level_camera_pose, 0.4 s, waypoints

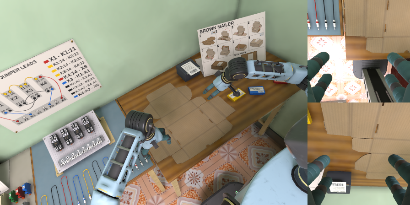R 183 718 589, -26 91 33, -81 -2 -59, 82, tips 19 -48 131, 19 50 131, -19 50 131, -19 -50 131. L -111 665 289, 7 99 8, 86 -10 51, 82, tips 19 49 131, 19 -50 131, -19 -50 131, -19 50 131. Base. Camera 888, -14 79 60, 98 18 0
R546679397474591533419498441082t500500500i500500500m500500500r500500500 L472666322507599508586490551082t500500500i500500500m500500500r500500500 B500500500

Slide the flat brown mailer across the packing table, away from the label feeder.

R539683407441551562430506429049t500519500i500483500m500483500r500517500 L468676332515597519584477549053t500487500i500512500m500512500r500488500
